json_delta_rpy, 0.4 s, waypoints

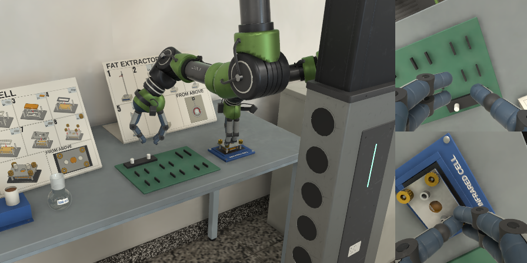R 359 -19 59, 0 1 -100, -90 44 1, 0, tips 0 -7 145, 12 0 143, -12 8 147. L 361 285 139, 0 0 -100, 45 89 1, 20, tips 0 19 145, 12 -18 147, -12 -18 147. Base. Camera -678 854 681, 75 -53 -40, -57 -82 2

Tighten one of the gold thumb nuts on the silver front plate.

{"right": {"position": {"x": -4.0, "y": 3.9, "z": -0.6}, "rotation": {"roll": -0.6, "pitch": 0.2, "yaw": -52.8}, "thumb": {"thumb_x": 0.0, "thumb_y": 22.0, "thumb_z": -14.0}, "index": {"index_x": 0.0, "index_y": -10.0, "index_z": -6.0}, "middle": {"middle_x": 0.0, "middle_y": -21.0, "middle_z": -11.0}}, "left": {"position": {"x": 0.1, "y": 0.0, "z": 0.0}, "grip": 0.15, "thumb": {"thumb_x": 0.0, "thumb_y": 0.1, "thumb_z": 0.0}, "index": {"index_x": 0.0, "index_y": 0.7, "index_z": -0.3}, "middle": {"middle_x": 0.0, "middle_y": -0.1, "middle_z": -0.1}}}
